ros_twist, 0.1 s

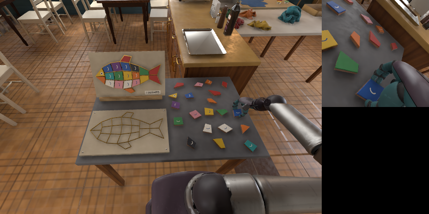R 497 -332 20, 0 0 -100, 99 13 0, 43, tips 15 18 124, 24 76 125, 6 75 125, -10 40 65, -21 39 59. Base. Head -3 52. Camera 16 147 704, 62 -3 -79, -5 -100 0

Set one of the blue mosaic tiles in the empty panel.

twist: {linear: {x: -0.001, y: -0.001, z: 0.057}, angular: {x: 0.00, y: 0.00, z: 0.00}}
gripper: {position: 0.027}
thumb: {thumb_x: 0.000, thumb_y: 0.000, thumb_z: 0.000}
index: {index_x: 0.000, index_y: 0.000, index_z: 0.000}
middle: {middle_x: 0.000, middle_y: 0.000, middle_z: 0.000}
ring: {ring_x: 0.000, ring_y: 0.000, ring_z: 0.000}
little: {little_x: 0.000, little_y: 0.000, little_z: 0.000}
cmd_vel: {linear: {x: 0.000, y: 0.000}, angular: {z: 0.00}}
head: {pan: 0.00, tilt: 0.00}
